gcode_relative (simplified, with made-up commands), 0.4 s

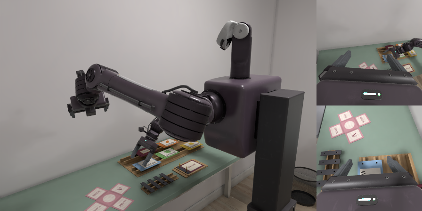R 513 188 67, 0 67 -74, 100 0 0, 105. L 400 471 420, 78 -29 -56, -30 -95 8, 110. Base. Camera -410 780 648, 76 -61 -25, -63 -77 -3

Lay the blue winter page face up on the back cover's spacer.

T1 G91 G1 X-0.2 Y0.7 Z-13.5
T2 G91 G1 X0.2 Y0.4 Z-0.2
